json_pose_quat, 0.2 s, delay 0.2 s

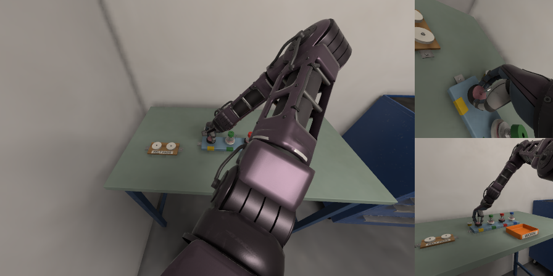R 293 -480 902, 0 0 -100, 76 -65 0, 29, tips 12 18 104, 20 59 105, 6 60 105, -8 34 52, -18 33 47. Base. Head -61 46. Camera 89 -74 1370, 34 -61 -72, -88 -48 0
{"arm": {"position": [0.293, -0.480, 0.902], "rotation": [0.001, 0.908, 0.419, 0.002], "gripper": 0.029, "thumb": [0.012, 0.018, 0.104], "index": [0.020, 0.059, 0.105], "middle": [0.006, 0.060, 0.105], "ring": [-0.008, 0.034, 0.052], "little": [-0.018, 0.033, 0.047]}, "base": [0.000, 0.000, 0.000], "head": [-1.067, 0.803]}

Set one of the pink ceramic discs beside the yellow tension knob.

{"arm": {"position": [0.292, -0.480, 0.944], "gripper": 0.014, "thumb": [0.013, 0.023, 0.104], "index": [0.020, 0.055, 0.104], "middle": [0.006, 0.057, 0.105], "ring": [-0.008, 0.035, 0.051], "little": [-0.017, 0.033, 0.046]}}
